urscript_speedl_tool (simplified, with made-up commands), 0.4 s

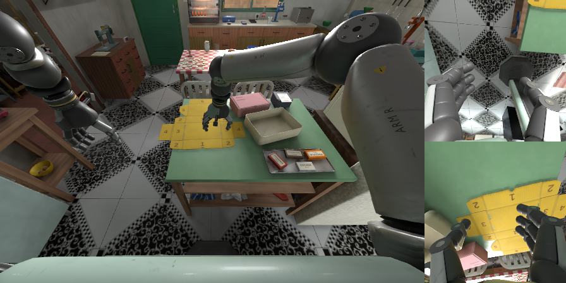R 22 473 511, -5 99 15, -99 -6 9, 84, tips 0 -56 145, 23 46 147, 0 46 147, -23 46 147. L -375 359 311, 0 100 -1, 100 0 0, 84, tips 0 56 146, 23 -46 147, 0 -46 147, -23 -46 147. Base. Head 0 49. Camera 660, 0 75 66, 100 0 0

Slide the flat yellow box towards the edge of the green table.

right: speedl(in_tool([-0.059, -0.066, 0.199, -0.07, -0.15, 0.10]), a=5)
right: rq_move(147)
right: set_thumb([0.000, 0.027, 0.001])
right: set_index([0.000, -0.034, 0.000])
right: set_middle([0.000, -0.034, 0.000])
right: set_ring([0.000, -0.034, 0.000])
left: speedl(in_tool([-0.003, 0.000, -0.001, 0.00, 0.00, 0.00]), a=5)
left: rq_move(147)
left: set_thumb([0.000, -0.027, -0.001])
left: set_index([0.000, 0.035, 0.000])
left: set_middle([0.000, 0.035, 0.000])
left: set_ring([0.000, 0.036, 0.000])
set_base([0.000, 0.000, 0.000])
set_head([0.00, 0.00])
